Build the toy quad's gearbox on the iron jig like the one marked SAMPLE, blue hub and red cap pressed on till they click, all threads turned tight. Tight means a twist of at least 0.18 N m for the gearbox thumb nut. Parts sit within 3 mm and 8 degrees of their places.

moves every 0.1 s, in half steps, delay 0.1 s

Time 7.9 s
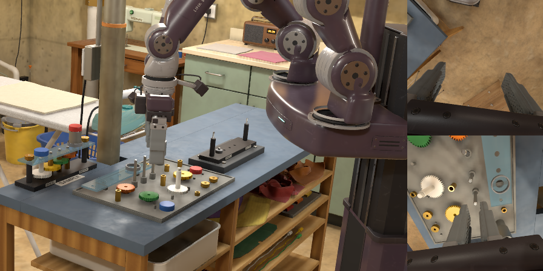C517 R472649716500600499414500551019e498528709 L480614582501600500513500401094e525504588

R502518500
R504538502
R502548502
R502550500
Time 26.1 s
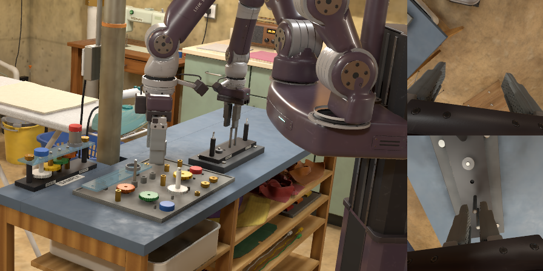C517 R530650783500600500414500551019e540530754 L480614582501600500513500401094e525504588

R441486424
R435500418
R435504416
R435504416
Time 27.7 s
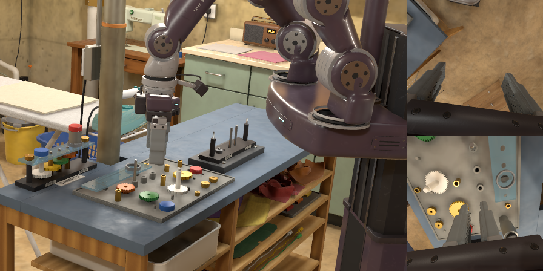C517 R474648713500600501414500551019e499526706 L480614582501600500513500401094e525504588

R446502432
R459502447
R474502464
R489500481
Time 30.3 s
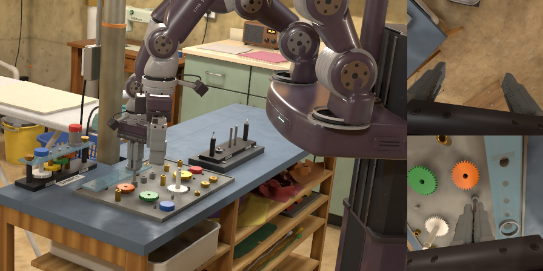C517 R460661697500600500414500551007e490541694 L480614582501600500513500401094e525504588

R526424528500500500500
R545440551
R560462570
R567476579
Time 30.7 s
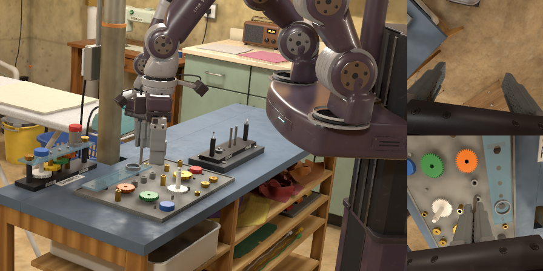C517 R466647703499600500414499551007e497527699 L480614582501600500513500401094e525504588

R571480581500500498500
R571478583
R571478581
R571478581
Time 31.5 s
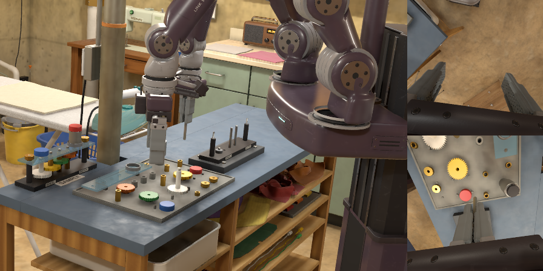C517 R495638739499600500414499551007e517516723 L480614582501600500513500401094e525504588

R569478581500500500500
R571478581
R571478581
R571484581
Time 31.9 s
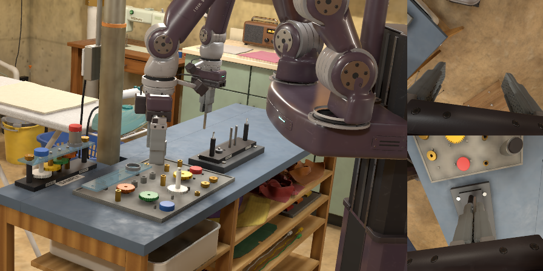C517 R510633757499600499414499551007e529513733 L480614582501600500513500401094e525504588

R567494579
R556526564
R543560547
R524580526
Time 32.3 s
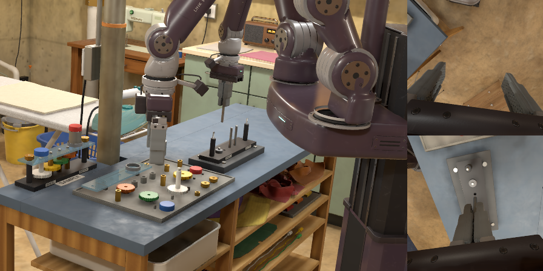C517 R524634774499600499414500551007e538516743 L480614582501600500513500401094e525504588

R510582507
R504566498
R502544496
R502522496
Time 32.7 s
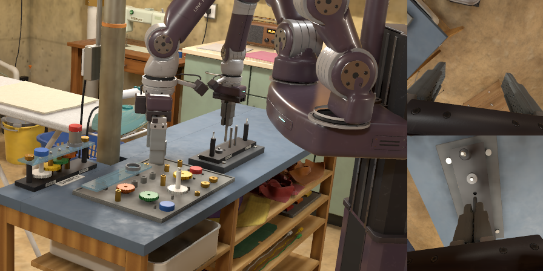C517 R527651778500600500414500551007e538529751 L480614583501600500513500401094e525504588

hold
hold
hold
R502500498
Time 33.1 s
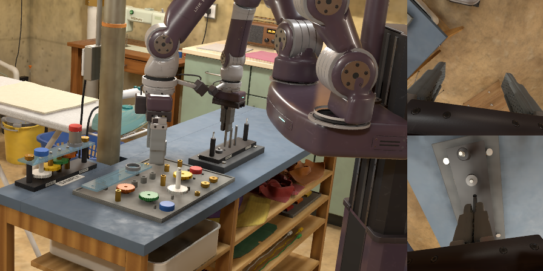C517 R527654777500600500414500551007e537532752 L480614582501600500513500401094e525504588

R502502496
R502504496
R502506498
R502506498
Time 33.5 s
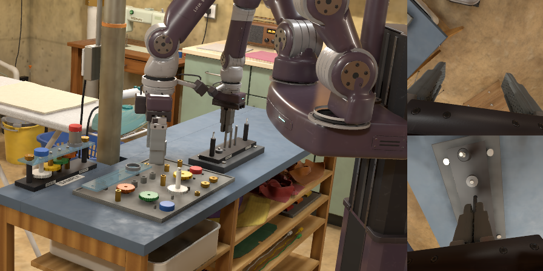C517 R527655777500600500414500551007e537533752 L480614582501600500513500401094e525504588

R502506498
R502508498
R502508498
R502508498
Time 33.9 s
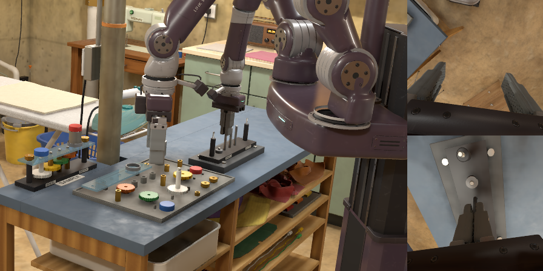C517 R527657777500600500414500551007e537535753 L480614582501600500513500401094e525504588

R502508498
R502506498
R502508498
R502508498
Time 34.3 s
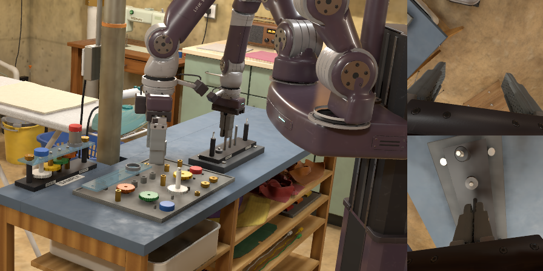C517 R527659777500600500414500551007e536536754 L480614582501600500513500401094e525504588

R502508498
R502498498
hold
hold
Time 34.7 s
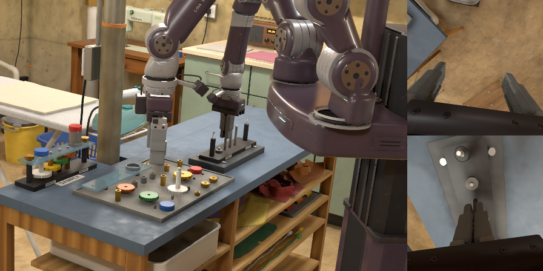C517 R527660777500600500414499551007e536537754 L480614582501600500513500401094e525504588

hold
hold
hold
R502498498500500500512
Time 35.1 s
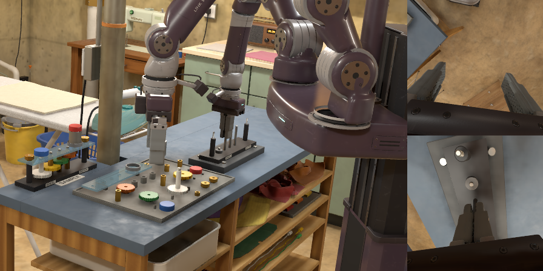C517 R527660777500600500414500551007e536537754 L480614582501600500513500401094e525504588

hold
hold
hold
R502488498
R502468498
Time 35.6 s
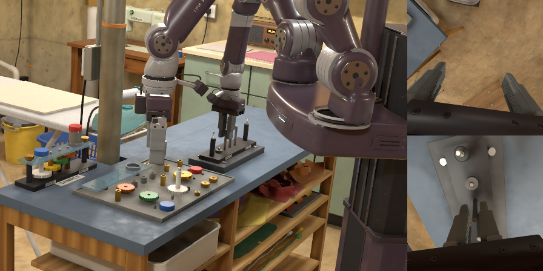C517 R527660777500600500414500551019e536537754 L480614582501600500513500401094e525504588

R500446496500500500503
R501424492
R496426472
R486452437
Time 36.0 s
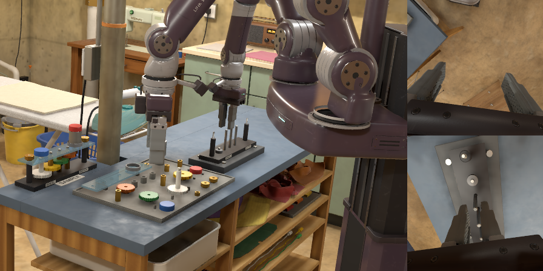C517 R527649776500600500414500551022e538527750 L480614582501600500513500401094e525504588

R480480414
R478506404
R478520402
R478526404
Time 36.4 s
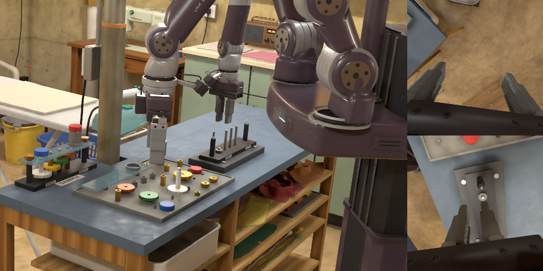C517 R522643760500600501414500551022e533520741 L480614582501600500513500401094e525504588

R478526404
R478526402e460520443 Le498500500
R478526402e458524437
R478524404500500500500e450522439
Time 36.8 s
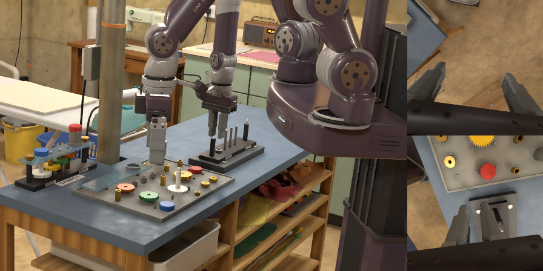C517 R517650739500600500414500551022e523523732 L480614582501600500513500401094e525504588

R478522406e446522434
R480526405e442526432
R478526404
R480526405
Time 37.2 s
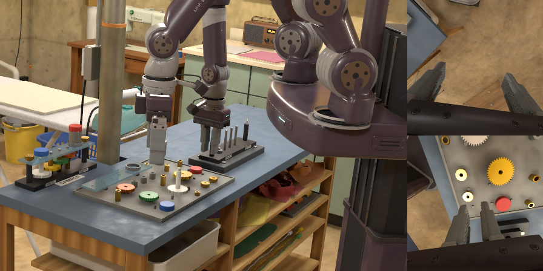C517 R511656718500600501414500551022e511529717 L480614582501600500513500401094e525504588

R480526409
R481524417
R486518431498500500500
R489514449
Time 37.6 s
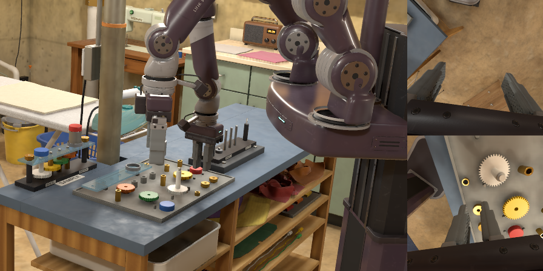C517 R506661698500600501414500551022e502535698 L480614582501600500513500401094e525504588

R494508470
R497502488
hold
R502500500
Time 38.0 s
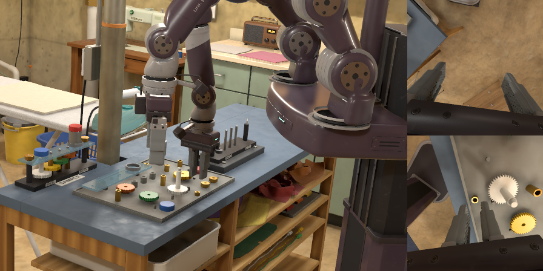C517 R504663690501600500414500551022e500537690 L480614582501600500513500401094e525504588

hold
hold
R500498500500456502500
R500498500500412502500
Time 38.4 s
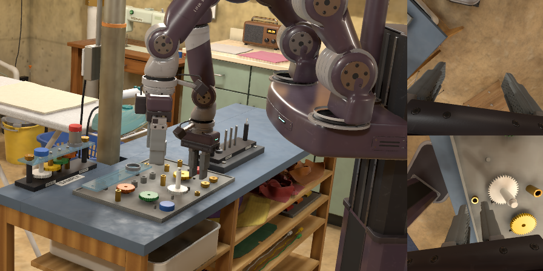C517 R504664690500600500414500551022e500537690 L480614582501600500513500401094e525504588

R502500500500400500500
R502500502500398500500
R500498502498398500500
R500498502498398500500
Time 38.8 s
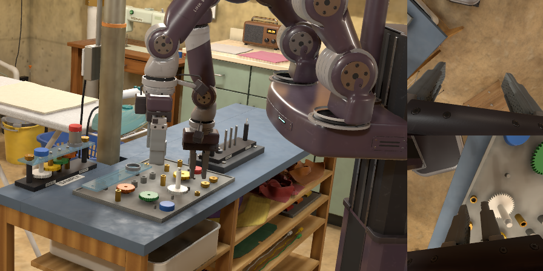C517 R504664690499600500402500481022e500537690 L480614582501600500513500401094e525504588

R500498502500398500500
R502498502500406500500
R502498500500442500500
hold
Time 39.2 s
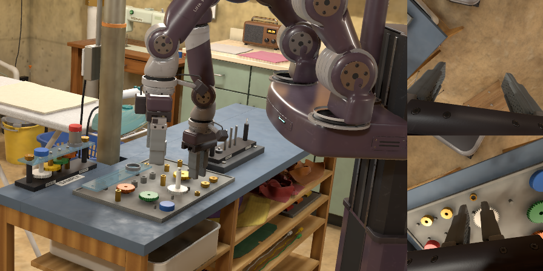C517 R504664691500600500442500418022e500537691 L480614582501600500513500401094e525504588

R502500500500498500500
hold
hold
hold
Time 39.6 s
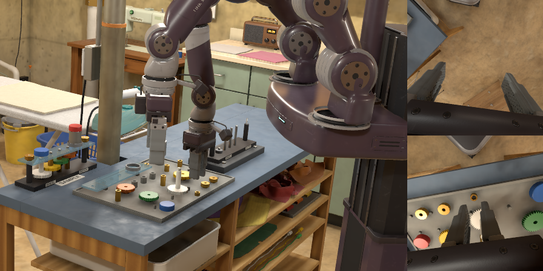C517 R504664691500600500450500414022e500537691 L480614582501600500513500401094e525504588

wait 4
R504516502
R504536502
R504544500
R502542500
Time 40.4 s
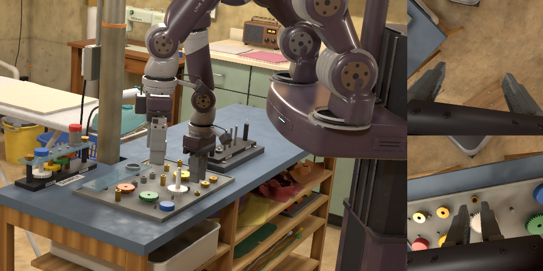C517 R504668691500600500449500414022e499541691 L480614582501600500513500401094e525504588

R502532500
R502522500
hold
hold
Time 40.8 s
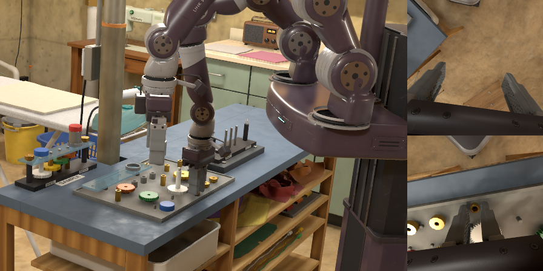C517 R504676691500600500449500414022e497549691 L480614582501600500513500401094e525504588

R502498500
R502500500500500500479
hold
hold
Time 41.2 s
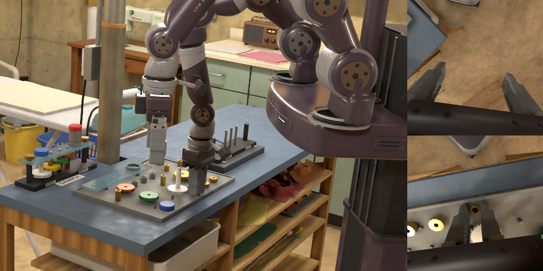C517 R504676691500600500449500414020e497550691 L480614582501600500513500401094e525504588

hold
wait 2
R502474500
R502450502500504500500
R505440514500516500500
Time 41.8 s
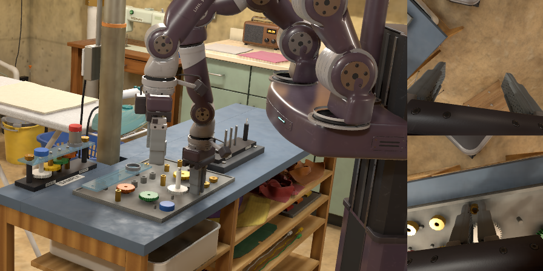C517 R504674691500600500449500414014e497547691 L480614582501600500513500401094e525504588

R510438531500530500500
R515446549500536498500
R518460563500536498500
R521472572502536500500
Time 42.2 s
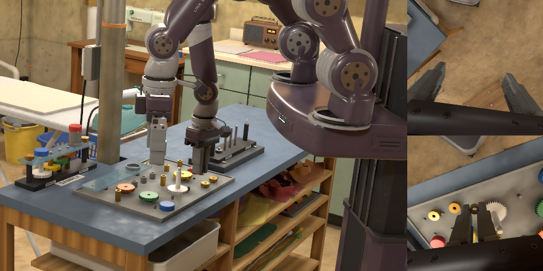C517 R506661697499600499434499425014e502534698 L480614582501600500513500401094e525504588

R521478576502538500500
R523480576502538498500
R521482574502536498500
R521482574502536498500
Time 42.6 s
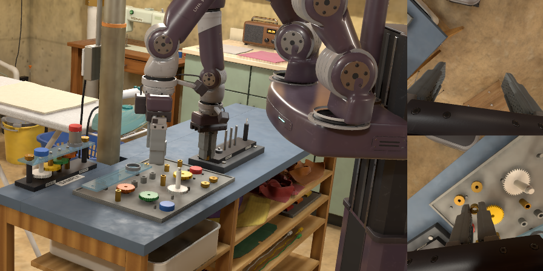C517 R510656714499600499416499446014e510529715 L480614582501600500513500401094e525504588

R521480574502536500500
R521480574502536500500
R521482574500538500500e533484554 Le500500502
R521482576500538500500
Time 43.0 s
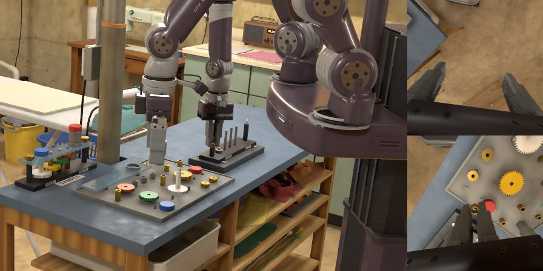C517 R515652731500600500404500471014e519525727 L480614582501600500513500401094e525504588

R521482576500536500500
R519480573500536500500
R521478574500536500500
R523480576500538500500
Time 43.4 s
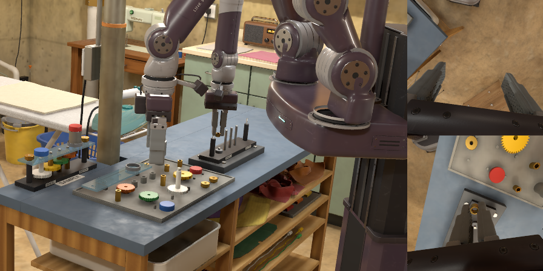C517 R519648748500600500400500498014e527522737 L480614582501600500513500401094e525504588

R523482576502538500500
R523480576502536498500
R523482576500536498500
R521492572500536500500
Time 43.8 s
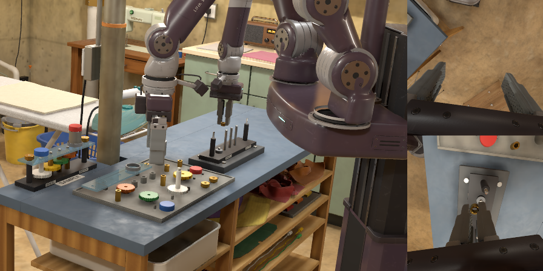C517 R524644764500600500403500526014e535521743 L480614582501600500513500401094e525504588

R520506565502534500500
R513520543502524498500
R507528516502514498500
R504518502502508500500
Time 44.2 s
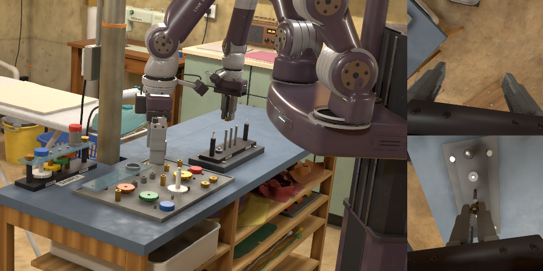C517 R527645778500600499412500548014e539526749 L480614583501600500513500401094e525504588

R502504498
hold
hold
hold
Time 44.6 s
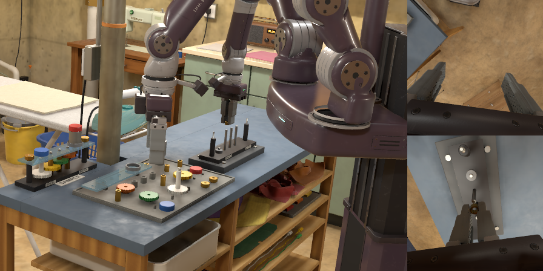C517 R527648779500600500414500551014e539528750 L480614582501600500513500401094e525504588

hold
R502500496
R502500494
R500502494
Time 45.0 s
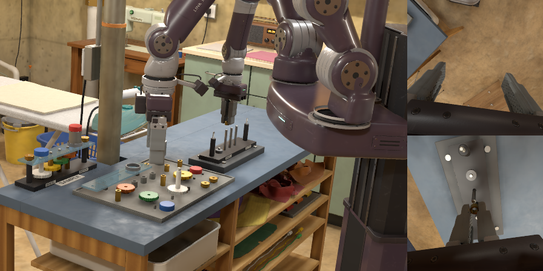C517 R527648779500600500414500551014e539528750 L480614583501600500513500401094e525504588

R502506496
R502508498
R502508500
R502508498
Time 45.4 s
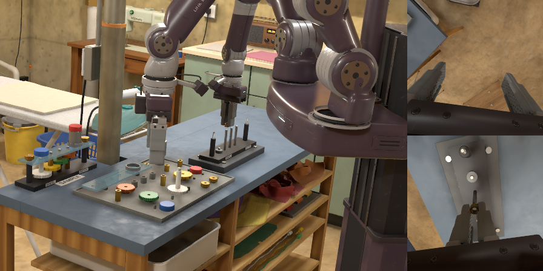C517 R527650778500600500414500551014e538529751 L480614582501600500513500401094e525504588

R502508498
R502506498
R502506498
R502508498
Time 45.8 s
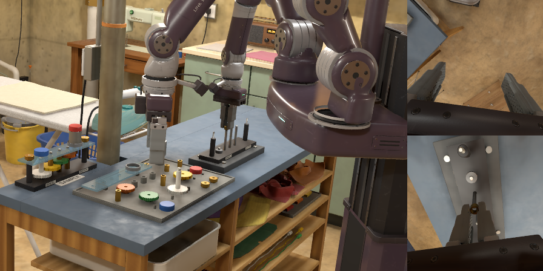C517 R527652778500600500414500551014e538531752 L480614582501600500513500401094e525504588

R502508498
R502506498
hold
hold
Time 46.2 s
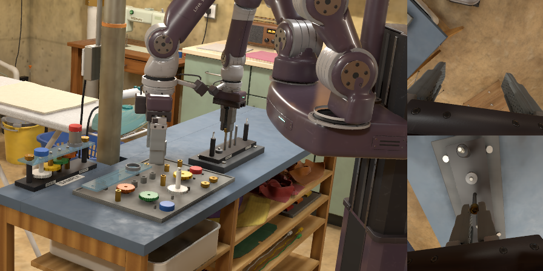C517 R527654778500600500414500551014e538533752 L480614582501600500513500401094e525504588

hold
hold
hold
R502496496
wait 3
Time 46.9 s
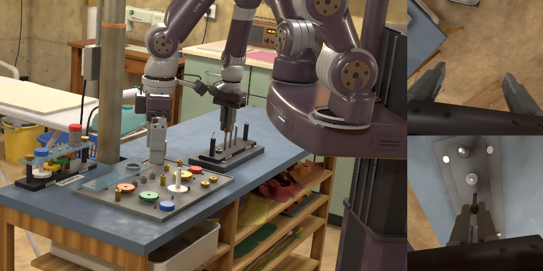C517 R527654778500600500414500551014e538532752 L480614582501600500513500401094e525504588

R502508498
R502520498
R502530500
R502534500
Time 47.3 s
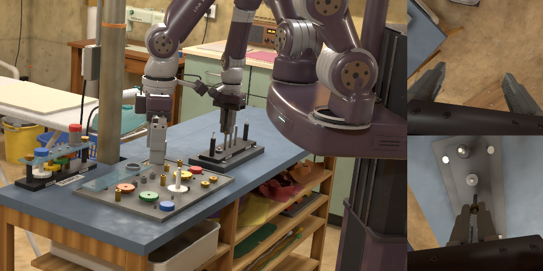C517 R527656778500600500414500551014e537535753 L480614582501600500513500401094e525504588

R502536498
R502534498
R502530498
R502524498
